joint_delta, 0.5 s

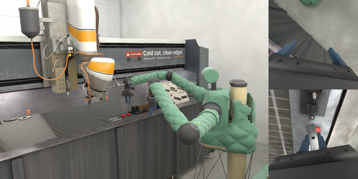R joints 119 32 -114 87 -66 84 -34, 860 -151 128, 1 0 -100, -99 14 -1, 27. L joints 99 81 -64 133 117 -102 58, 479 373 193, 10 -18 -98, 0 98 -18, 110. Torso joints 460. Base. Camera 89 1971 613, 31 -94 -15, -95 -31 -3

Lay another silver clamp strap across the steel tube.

R537580462563496500663474 L499501499500499501499500 T501 B500500500
